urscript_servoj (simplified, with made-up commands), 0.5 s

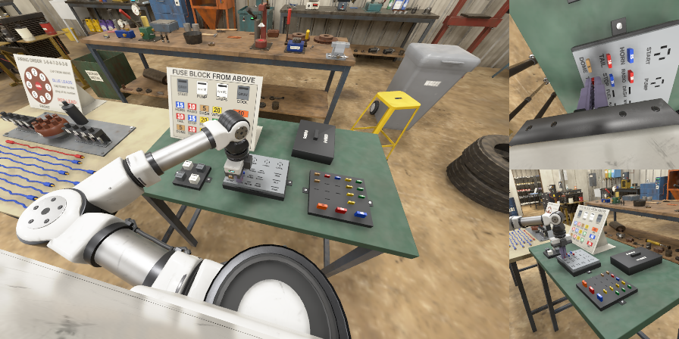R joints -88 93 84 128 84 93 51, 587 154 54, 0 0 -100, 100 -1 0, 4. Torso joints 635. Base. Camera 244 18 542, 62 15 -77, 23 -97 0
servoj([-1.5304, 1.6203, 1.4709, 2.2259, 1.4739, 1.6204, 0.8820])
rq_move(246)
set_torso([0.635])
set_base([0.000, 0.000, 0.0000])

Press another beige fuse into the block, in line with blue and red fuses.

servoj([-1.5317, 1.6286, 1.4541, 2.2253, 1.4614, 1.6245, 0.8823])
rq_move(209)
